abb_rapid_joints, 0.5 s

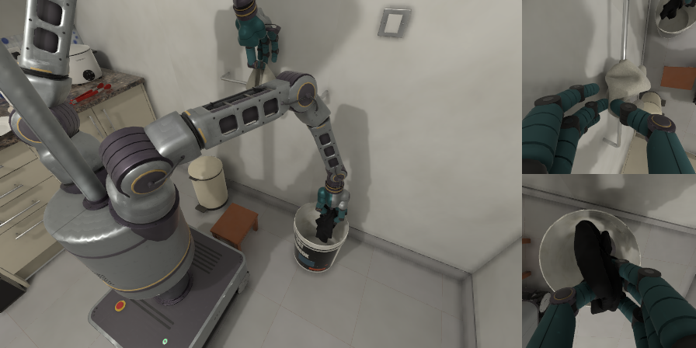R joints 21 73 -29 77 32 17 22, 647 -592 450, 10 -7 -99, 19 -98 9, 0, tips 0 -9 229, 37 -6 229, 0 19 238, -37 -6 229. L joints -42 37 -14 86 -31 47 46, 801 -117 1127, 47 0 -88, -88 0 -47, 0, tips 0 17 227, 37 -33 234, 0 -9 236, -37 -33 235. Torso joints 9. Camera -192 -674 1507, 62 37 -69, 49 -87 -4
T_ROB_R: MoveAbsJ [21.0,72.8,-29.4,77.5,31.9,17.1,22.1], vmax, fine, tool0;
T_ROB_R: g_MoveTo 0.0;
T_ROB_R: Set_thumb [0.0,-8.8,228.7];
T_ROB_R: Set_index [36.8,-5.6,229.0];
T_ROB_R: Set_middle [0.0,19.3,238.3];
T_ROB_R: Set_ring [-36.8,-6.3,229.1];
T_ROB_L: MoveAbsJ [-42.2,37.1,-14.0,85.5,-31.0,46.7,46.3], vmax, fine, tool0;
T_ROB_L: g_MoveTo 0.0;
T_ROB_L: Set_thumb [0.0,17.4,227.2];
T_ROB_L: Set_index [36.8,-33.2,234.5];
T_ROB_L: Set_middle [0.0,-9.4,236.3];
T_ROB_L: Set_ring [-36.8,-33.4,234.5];
Set_torso [9.3];

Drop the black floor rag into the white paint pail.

T_ROB_R: MoveAbsJ [23.0,77.0,-28.5,73.2,32.1,16.2,22.2], vmax, fine, tool0;
T_ROB_R: Set_thumb [0.0,9.8,218.9];
T_ROB_R: Set_index [36.9,-6.9,228.3];
T_ROB_R: Set_middle [0.0,-6.9,227.5];
T_ROB_R: Set_ring [-36.9,-8.1,228.3];
T_ROB_L: MoveAbsJ [-40.1,40.0,-13.5,85.4,-30.0,44.8,45.7], vmax, fine, tool0;
T_ROB_L: Set_thumb [0.0,4.9,221.3];
T_ROB_L: Set_index [36.9,-33.5,234.5];
T_ROB_L: Set_middle [0.0,9.5,227.8];
T_ROB_L: Set_ring [-36.9,-33.7,234.6];
